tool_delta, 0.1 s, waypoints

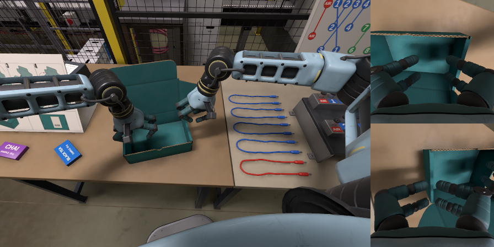R 21 446 338, -30 95 -7, -93 -31 -21, 11, tips 19 -14 107, 19 13 107, -19 13 107, -19 -13 107. L -154 469 284, 11 99 2, -97 11 -23, 44, tips 19 30 114, 19 -30 114, -19 -30 114, -19 30 114. Base. Camera 567, 0 81 58, 100 0 0

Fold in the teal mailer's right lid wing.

R480453496485501500493t500501500i500497499m500497499r500503499 L494484552490499500499t500500500i500500500m500500500r500500500 B500500500
